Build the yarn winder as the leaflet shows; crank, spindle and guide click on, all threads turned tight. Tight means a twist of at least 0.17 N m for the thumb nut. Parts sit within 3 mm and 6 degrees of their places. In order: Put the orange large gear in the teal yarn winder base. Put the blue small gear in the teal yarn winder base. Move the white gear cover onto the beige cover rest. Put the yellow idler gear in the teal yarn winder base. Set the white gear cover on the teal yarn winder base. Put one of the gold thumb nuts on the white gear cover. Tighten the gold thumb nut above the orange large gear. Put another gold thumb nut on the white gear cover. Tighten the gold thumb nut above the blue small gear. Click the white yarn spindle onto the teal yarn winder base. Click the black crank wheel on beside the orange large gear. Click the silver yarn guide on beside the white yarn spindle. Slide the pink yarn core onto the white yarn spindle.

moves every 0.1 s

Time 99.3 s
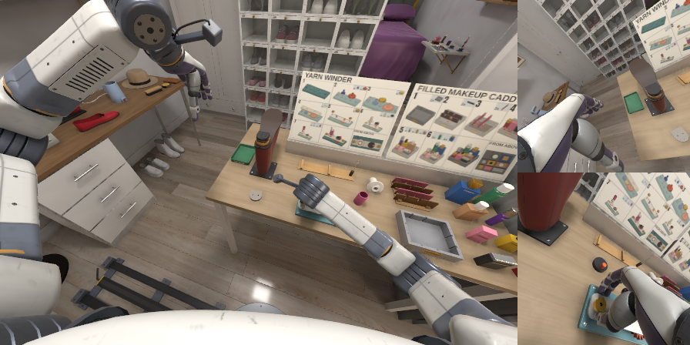C548 R540641342500600500549500587033t509521624i524569625m507569625r490540566l478540559e592618272 L459557362500600500493500400096t515512623i521394624m504394625r487393622l472396602e389545306

R499500521t507501501e496494512
R510500519t506505500
R519500513t504509499
R521500502t500510499
R519500491t495509499
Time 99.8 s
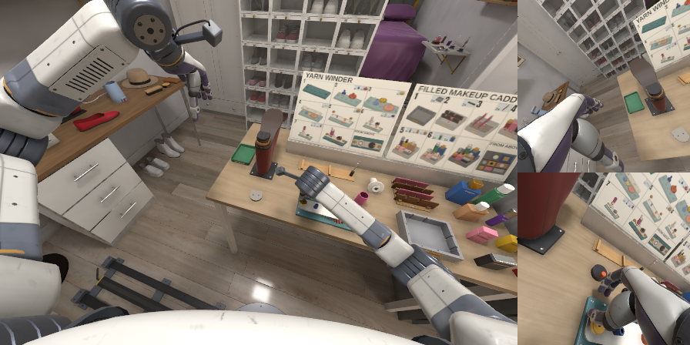C548 R544641348500600500549500587030t524524624i524569625m507569625r490540566l478540559e593616273 L459557362500600500493500400096t515512623i521394624m504394625r487393622l472396602e389545306

R512501482t493504499
R502502478t491499500
R491502480t492494501
R481502488t495490502
R478501498t498489502
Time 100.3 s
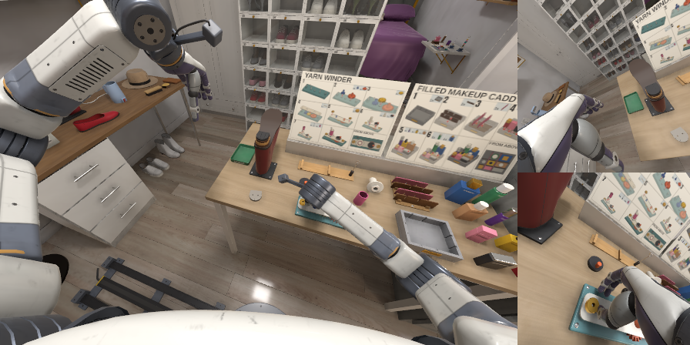C548 R544642340500600500549500587023t510530623i524569625m507569625r490540566l478540559e595617269 L459557362500600500493500400096t515512623i521394624m504394625r487393622l472396602e389545306

R481501510t502490502
R489500518t506495501
R500500521t508500501
R510500519t507505500
R518500512t504509500e512493501
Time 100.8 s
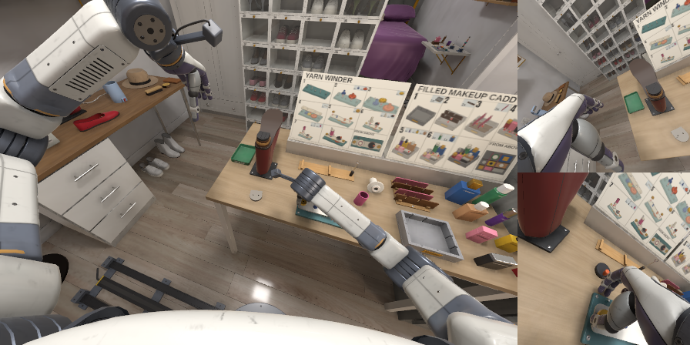C548 R541642347500600500548500587040t517514625i524569625m507569625r490540566l478540559e591617274 L459557362500600500493500400096t515512623i521394624m504394625r487393622l472396602e389545306

R521500502t500512499
R520500491t496511499
R514501483t490510499
R503502478t488502499
R491502480t491495500
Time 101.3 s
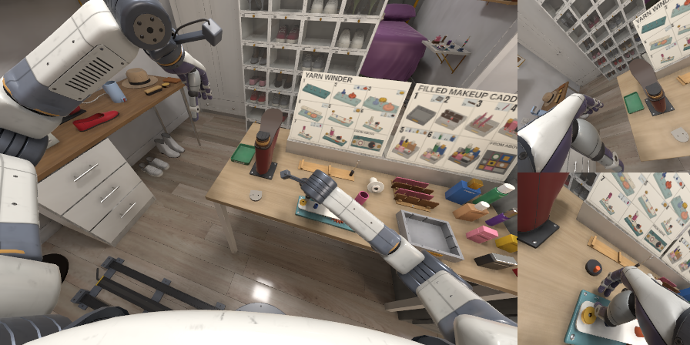C548 R547641343500600500549500587019t517535623i524569625m507569625r490540566l478540559e596616270 L459557362500600500493500400096t515512623i521394624m504394625r487393622l472396602e389545306

R482502488t494490501
R479501498t498489502
R481501509t502490502
R489500517t506494502
R499500521t509499501
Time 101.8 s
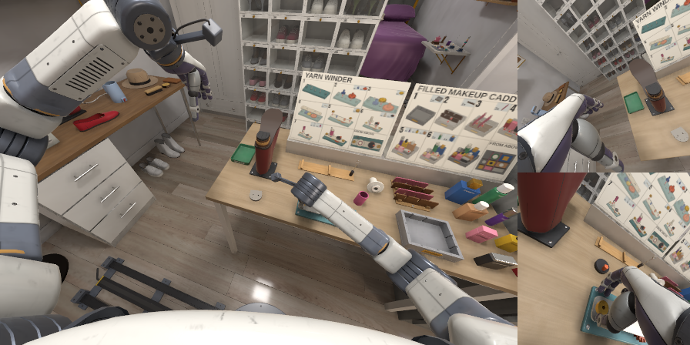C548 R540642343500600500549500587037t507517624i524569625m507569625r490540566l478540559e591618273 L459557362500600500493500400096t515512623i521394624m504394625r487393622l472396602e389545306

R510500520t509505500
R518500513t506510499
R522501503t502512499
R519501491t496511499e519496488
R513501483t494508499
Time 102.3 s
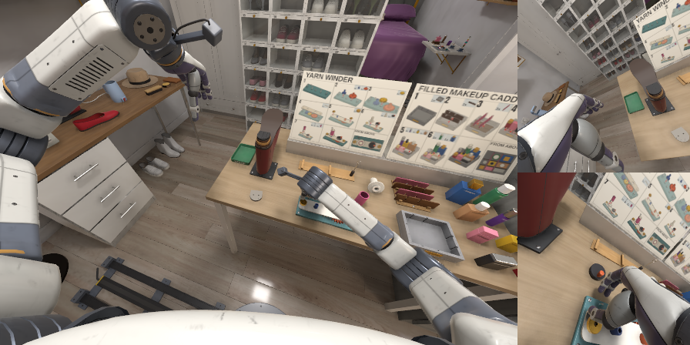C548 R546641347500600500549500587026t524528624i524569625m507569625r490540566l478540559e595616272 L459557362500600500493500400096t515512623i521394624m504394625r487393622l472396602e389545306

R502501478t491501500
R491502480t491494501
R481502487t493490502
R479501493t497487502
R484500496t502488502
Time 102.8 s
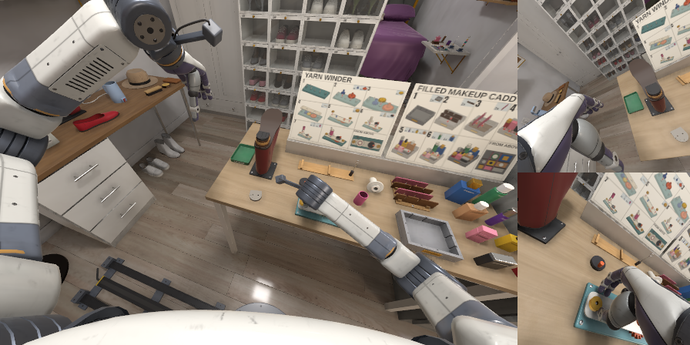C548 R542642340500600500549500587027t508527623i524569625m507569625r490540566l478540559e594618270 L459557362500600500493500400096t515512623i521394624m504394625r487393622l472396602e389545306

R492499497500495500500t506493502
R498500498500484500500t504499501
R501501499500470500500t503502500
R501500499500456500500t502503499e543475487
R501500499500447500500
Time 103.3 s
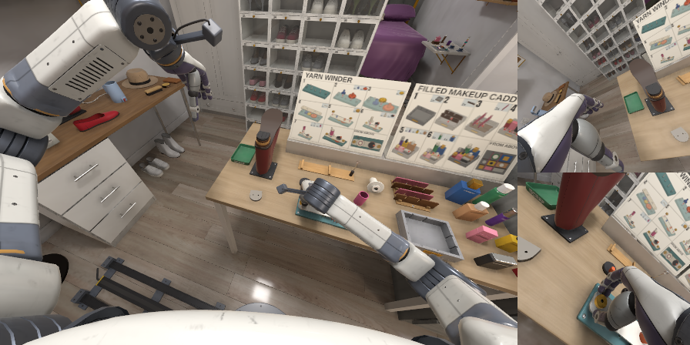C548 R540642339501600500514500599031t515523624i524569625m507569625r490540566l478540559e602613267 L459557362500600500493500400096t515512623i521394624m504394625r487393622l472396602e389545306

R500500500500443501500t500501500
R500500500500443501500
R500500501500445501500t500502500i499500500m500499500e527464505
R501500501500448501500t499500500m500500501
R502500501500450501500
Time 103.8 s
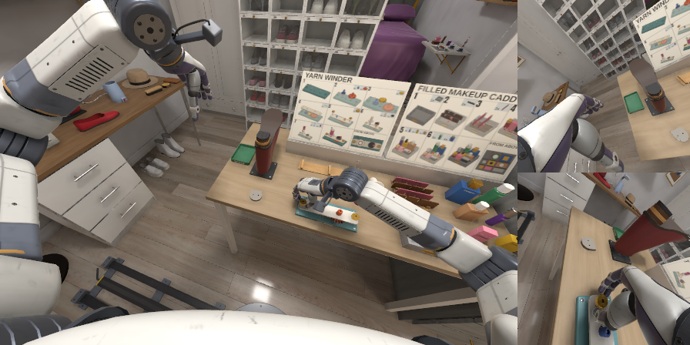C548 R540642339501600500429501570028t516525624i523569625m507568625r490540566l478540559e618596267 L459557362500600500493500400096t515512623i521394624m504394625r487393622l472396602e389545306

R501500501500449501500
R500500501499447501500t500499500m500501500
R499500501499445501500
R499500500499451501500
R499500500500461501500
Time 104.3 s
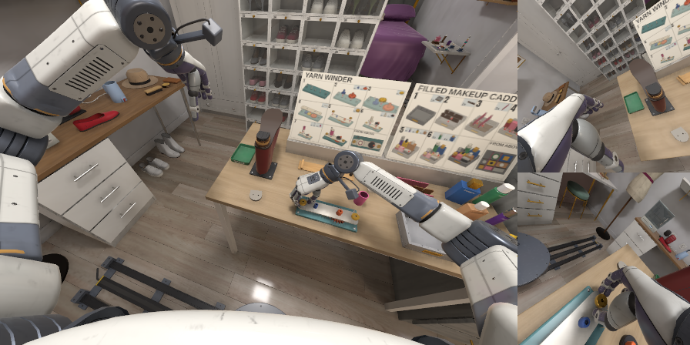C548 R540641339500600500401500490030t515524624i523569625m507569625r490540566l478540559e612593279 L459557362500600500493500400096t515512623i521394624m504394625r487393622l472396602e389545306

R500500500500477501500
R500500500500490500500
hold
hold
hold
Rt500504500i501497500m500495500
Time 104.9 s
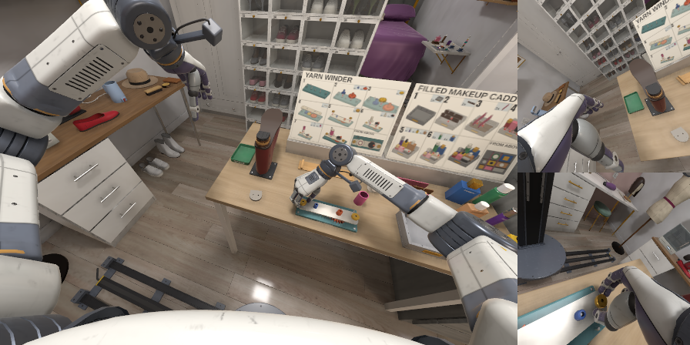C548 R540641339500600500405500470030t515524624i523569625m507569625r490540566l478540559e608593283 L459557362500600500493500400096t515512623i521394624m504394625r487393622l472396602e389545306

hold
Rt500504500i500497500m500495500
Rt500504500i500496500m500495500
Rt500504500m500495500
Rt500499500i500496500m500500499
Ri500496500
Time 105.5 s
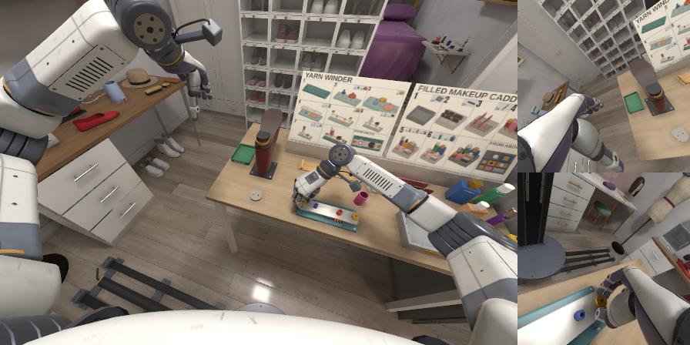C548 R540641339500600500405500470021t515527625i524563625m507563625r490540566l478540559e608593283 L459557362500600500493500400096t515512623i521394624m504394625r487393622l472396602e389545306

Rt500505499i499500500m499496499
Rt501516496i499496498m499491498r500501498l501500498
Rt502521494i499493497m499489496r500500497
R500500500500504500500t502519494r500500497l501500497
R500500500500515500500i499492498r500500497
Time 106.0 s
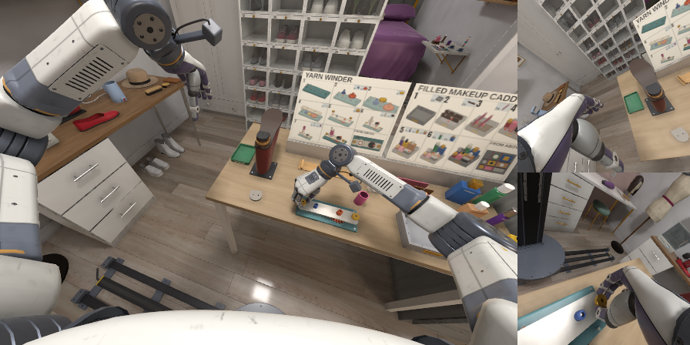C548 R540641339500600500404500474017t515530624i524562625m506561625r490540563l479540557e608593283 L459557362500600500493500400096t515512623i521394624m504394625r487393622l472396602e389545306

R500500500500525500500t502519494r500500497l500500498
R500500500500529500500t503520494i498491498m500490496r500500497l500500498
R500500500500530500500t504522493i498491497m500489495r500500497l500500498
R500500500500531500500r500501497l500501498
R500500500500531501500t504523492i498490497m500488495r500501497l500501498
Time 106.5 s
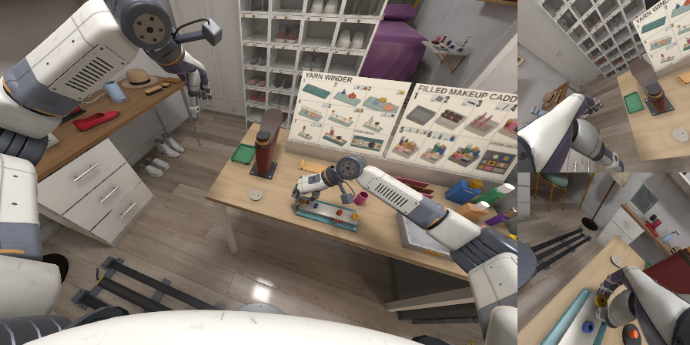C548 R540641339500600500403501523016t513530624i524562625m506562625r490540559l478540553e615593275 L459557362500600500493500400096t515512623i521394624m504394625r487393622l472396602e389545306

R500500500500531501500t504524491i498490496m499487494l500501498
R500500500500528500500t505525491r500501498l500501498e509497488
R500500501500521500500t507525491m499486494
R500500501500514500500t509525491r500501499
R500500500500496500500
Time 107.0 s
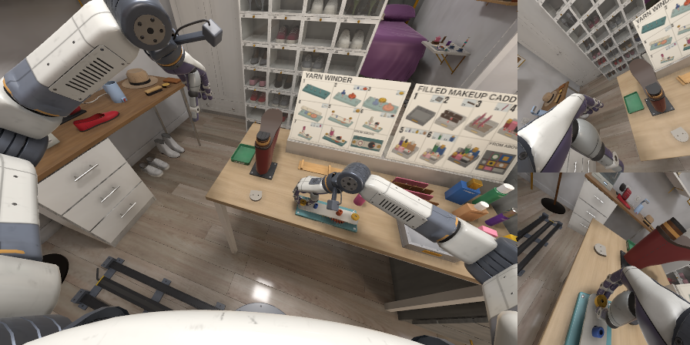C548 R540642339500600500417500556016t511530624i524561624m507562625r490542556l478542551e619593269 L459557362500600500493500400096t515512623i521394624m504394625r487393622l472396602e389545306

Rr499502499
hold
hold
hold
R500500500500508500500
R500500500500514500500
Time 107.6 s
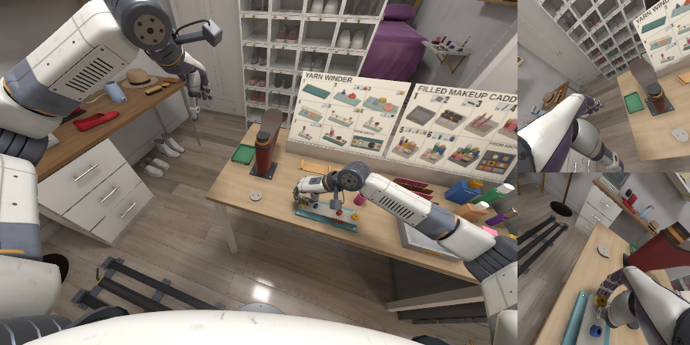C548 R540642339500600500413500549016t513530624i524562624m507562625r490543556l478542551e619593270 L459557362500600500493500400096t515512623i521394624m504394625r487393622l472396602e389545306

R500499500500518500500
R500500501500519500500t510525491m499485493
R500500501500519500500
R501500501500519500500
R502500501500519500500
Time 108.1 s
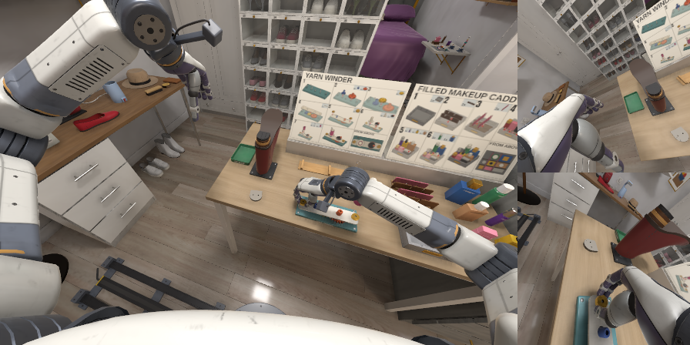C548 R540642339500600500433500575016t515530624i523560624m508563626r490543556l478542551e619595267 L459557362500600500493500400096t515512623i521394624m504394625r487393622l472396602e389545306

R502500501500518500500i499493498m498484492
R502500501500512500500
hold
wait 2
R501500500500500500500
hold
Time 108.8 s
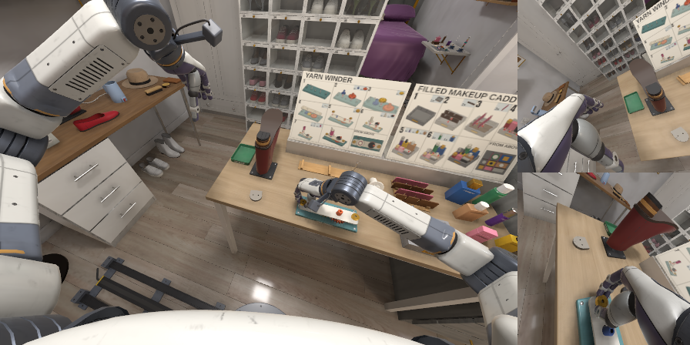C548 R540642339499600500446499584016t514531624i524559624m507563626r490543556l478542551e618597266 L459557362500600500493500400096t515512623i521394624m504394625r487393622l472396602e389545306

Ri498494498m498482492
hold
R500500500500500500500
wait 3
Rt506518494i499496498m498487494
Rt502505499i500499500m499496499
Rt500499500i500501500m500501500
Rt500497500i500503500m501503500
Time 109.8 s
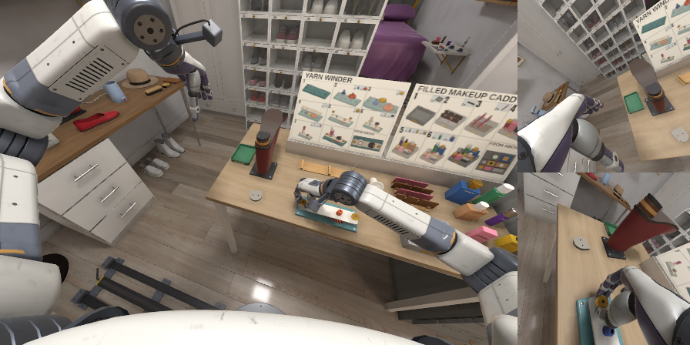C548 R540642339499600500446499584018t514529624i524560625m507564626r490543556l478542551e618597266 L459557362500600500493500400096t515512623i521394624m504394625r487393622l472396602e389545306

Rt501495500i500506500m501505500
Rt501494500i500509501m500506500r500499502l500499501
Rt501496500m499505500r500498506l501498505
Rt500499500i500503500m499503499r500499504l500499504
R501498500500501500500t500497500i500504500m499505499r500499506l500499502
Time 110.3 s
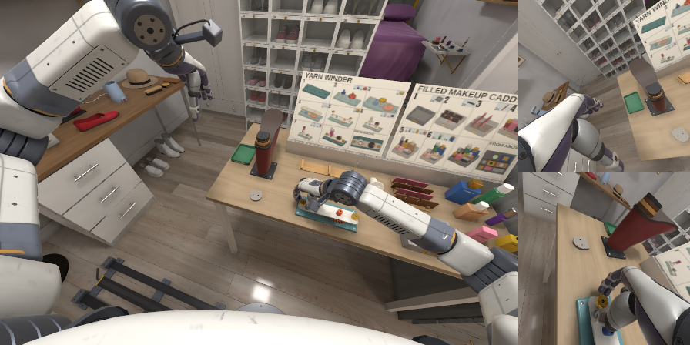C548 R540642339499600500446499584032t515523624i524570625m507571625r490541560l478540555e618597266 L459557362500600500493500400096t515512623i521394624m504394625r487393622l472396602e389545306

R505490502500505499500m500503500r500499505l501498503
R513481505500511499500m500501500
R526479509500521499500r500500502
R537482512500531500500r500500501l500500501
R544486514500538500500l500501501
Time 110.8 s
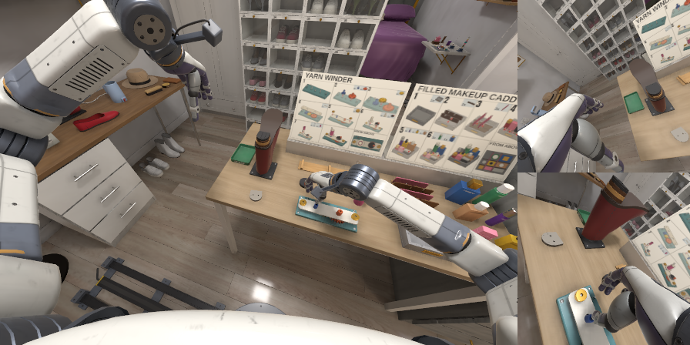C548 R551634342500600500476500597038t515521624i524573625m507574625r490540566l479538558e620595265 L459557362500600500493500400096t515512623i521394624m504394625r487393622l472396602e389545306

R546489515500541500500
R547492515499541500500l500501501
R546495515499541500500
R546496515500541499500e494502509
R545497515500541499500e492502512
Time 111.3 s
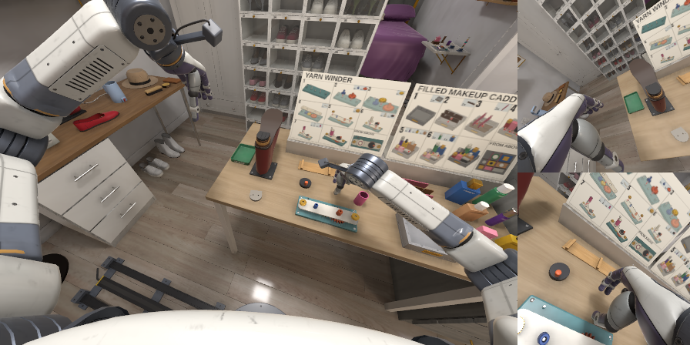C548 R574630350499600500544500590038t515520624i524573625m507574625r490540566l478539559e619596265 L459557362500600500493500400096t515512623i521394624m504394625r487393622l472396602e389545306

R547498515500541499500e489503515
R546499516499541499500e487504517
R545501515499541499500e486503519
R545501515500540500500
R546503515500541499500
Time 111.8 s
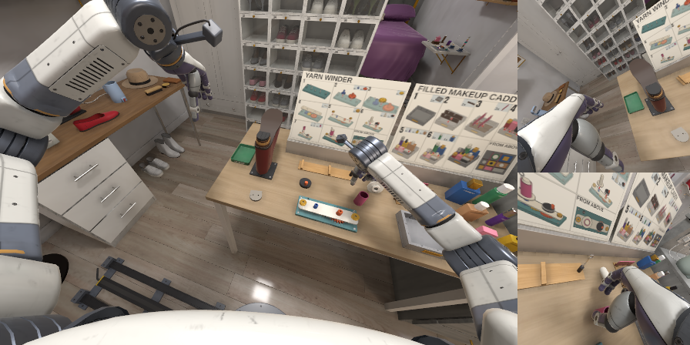C548 R597630357499600500592501540038t515520624i524573625m506574625r490540566l478539559e613598273 L459557362500600500493500400096t515512623i521394624m504394625r487393622l472396602e389545306

R547503515500541499500
R545505515499540499500
R544507515500539500500
R538509513500534500500
R531510510500527499500
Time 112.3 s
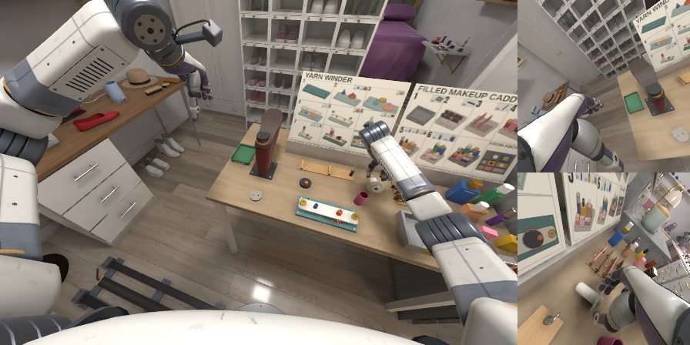C548 R618633363499600500597501478038t515520624i524573625m506574625r490540566l478539559e603596286 L459557362500600500493500400096t515512623i521394624m504394625r487393622l472396602e389545306

R521511507500519499500
R514511504500513499500
R506508502
hold
hold
R500502500
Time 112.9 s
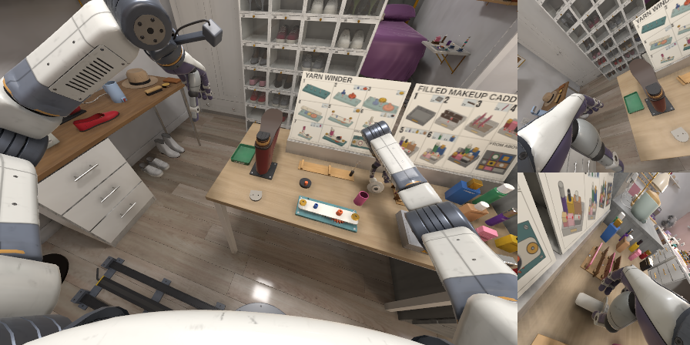C548 R623636365500600500593500463038t515520624i524573625m506574625r490540566l478539559e599593291 L459557362500600500493500400096t515512623i521394624m504394625r487393622l472396602e389545306

R500512500500499500500
R501522499
R500526499500499500500e498506497
R500521500
R500512500
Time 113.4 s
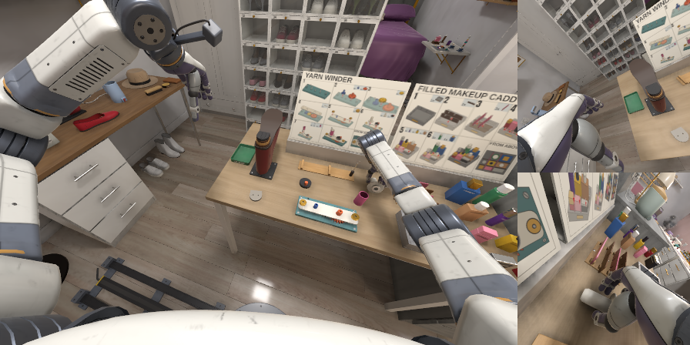C548 R623645365500600500593500464038t515520624i524573625m506574625r490540566l478539559e598595291 L459557362500600500493500400096t515512623i521394624m504394625r487393622l472396602e389545306

R500504500
hold
Rt500505500i500496500m500496500
hold
Rt500505500i500495500m500496500
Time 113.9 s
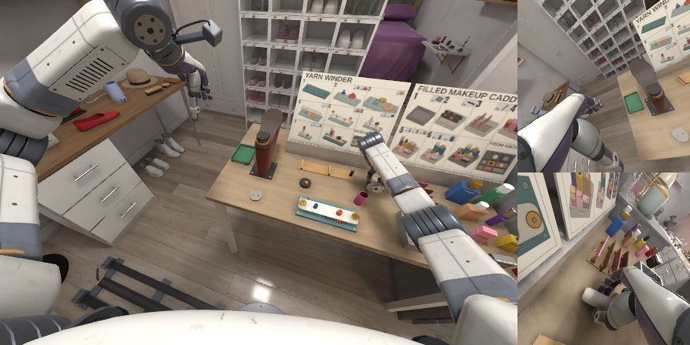C548 R623646365500600500593500464030t515525624i524569625m506570625r490540566l478539559e597596291 L459557362500600500493500400096t515512623i521394624m504394625r487393622l472396602e389545306

Rt500504500i500495500m500496500
Rt500504500i500495500m500496500
Rt500501500i500500501m500496500
Ri500499500m499500500
Rt501509498i499495499m500497499r500500499l501500499
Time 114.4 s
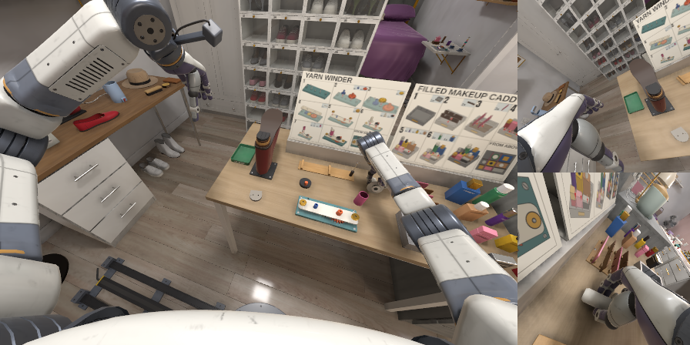C548 R623646365500600500593500464026t515526625i524567626m506567625r490540566l478539559e597596291 L459557362500600500493500400096t515512623i521394624m504394625r487393622l472396602e389545306

Rt502517495i499492497m500494497r500500497l501500497
Rt502521494i499490497m500491497
Rr500500497l501500497
Ri499489497m499491497r500500497
Rl500501498
Rr500500497l500500498
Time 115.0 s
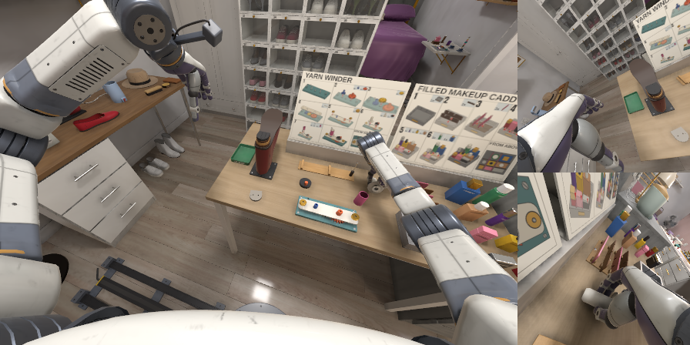C548 R623646365500600500593500464022t515529624i524566625m506566625r490540561l479540554e597596291 L459557362500600500493500400096t515512623i521394624m504394625r487393622l472396602e389545306

hold
Rr500501497l500501498
R500498500500498500500
R500493499500494500500
R500491497500486500500i498490497r500501498l500501499
R499492495500475500500
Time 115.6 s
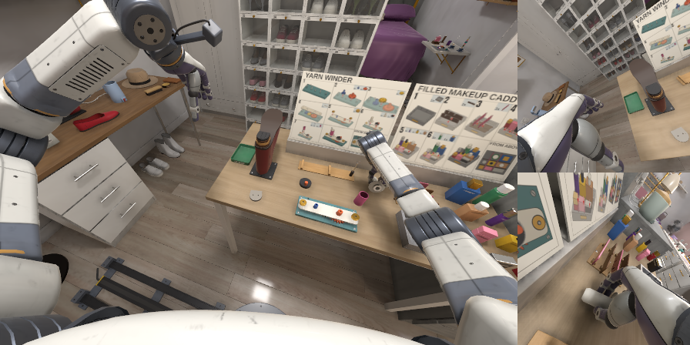C548 R623644364500600500596500472022t515529624i524566625m506566625r490541557l478541552e600596288 L459557362500600500493500400096t515512623i521394624m504394625r487393622l472396602e389545306

R498496494500466500500
R498497493500462500500r500502499
R498498493500460500500e534497462
R497498493500459501500e533492462
R497499493500459501500e531489464
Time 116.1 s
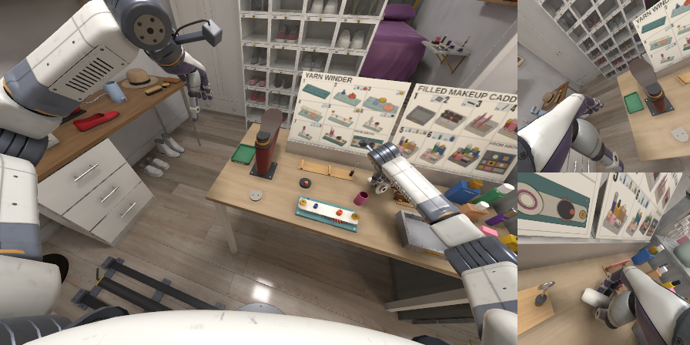C548 R622643362501600500596499528022t515529624i524566625m506566625r490543556l478541551e615597271 L459557362500600500493500400096t515512623i521394624m504394625r487393622l472396602e389545306

R498500494500460501500e527487466
R499500494501464500500
R499500495501469501500
R499502496501476501500
R500505498500484501500
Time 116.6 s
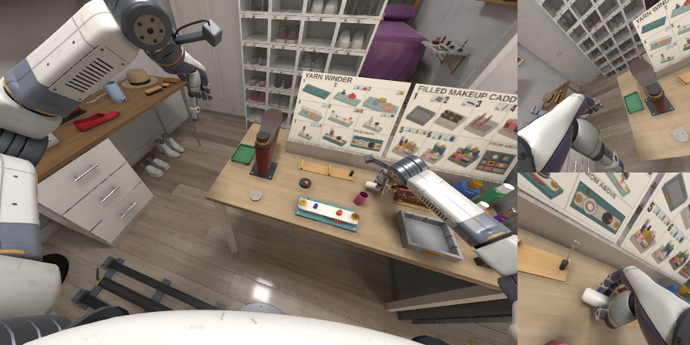C548 R621643359500600500559500581022t515529624i524566625m506566625r490543556l478541551e625591257 L459557362500600500493500400096t515512623i521394624m504394625r487393622l472396602e389545306

R500505499500491500500
hold
hold
hold
R500500500
R500502500
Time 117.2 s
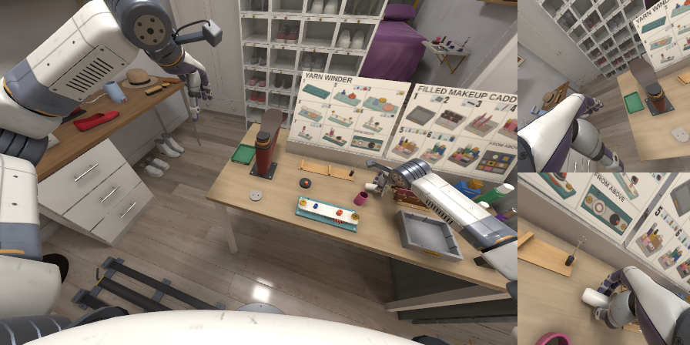C548 R621645358500600500553500585022t515529624i524566625m506566625r490543556l478541551e626590256 L459557362500600500493500400096t515512623i521394624m504394625r487393622l472396602e389545306

R500504500
R500504500
R500504501
R500504501
R499504500
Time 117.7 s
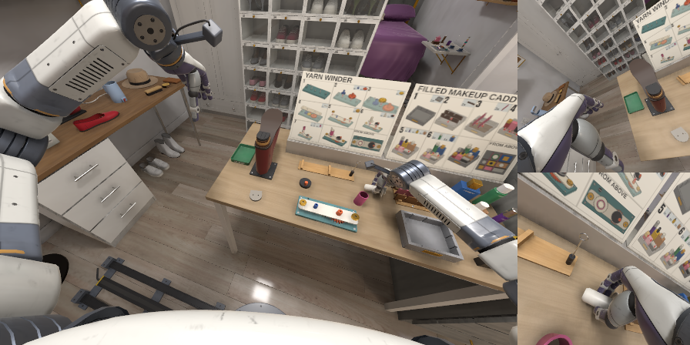C548 R621646359500600500553500585022t515529624i524566625m506566625r490543556l478541551e626591256 L459557362500600500493500400096t515512623i521394624m504394625r487393622l472396602e389545306

hold
R500500500
hold
hold
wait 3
Rt501515496i499492498m500493497
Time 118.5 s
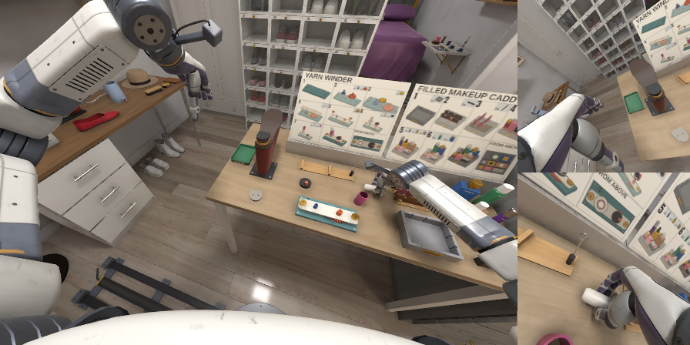C548 R621646358500600500553500585022t515529624i524566625m506566625r490543556l478541551e626591256 L459557362500600500493500400096t515512623i521394624m504394625r487393622l472396602e389545306

Rt500505499i500497499m500497499
Rt500499500i500501500m500501500
Rt500497500i500503500m500503500
Rt500496500i500505500m500505500
Rt500492500i500508500m500508500r500498504l500499501
